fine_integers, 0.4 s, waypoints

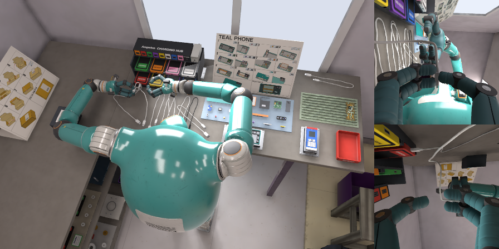R 447 256 133, 5 98 -19, -100 6 1, 22, tips 0 -20 130, 12 19 130, -12 19 130. L 393 305 162, 10 -99 -6, 0 -6 100, 2, tips 0 11 129, 12 -8 130, -12 -8 130. Base. Camera -354 -241 1348, 44 18 -88, 21 -97 -9
44740,25560,13320,-12968,13808,10833,2242,0,-2048,12967,1151,1895,13029,-1152,1913,13049,39268,30532,16184,16340,766,800,191,0,1085,12884,1151,-846,12984,-1152,-786,12994,0,0,0

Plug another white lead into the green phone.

44345,30572,12584,-11823,12263,12748,2258,0,-2056,12965,1152,1922,13042,-1152,1933,13055,39280,30565,16170,16335,765,803,32,0,284,12366,1152,-238,12658,-1152,-189,12661,1,1,0
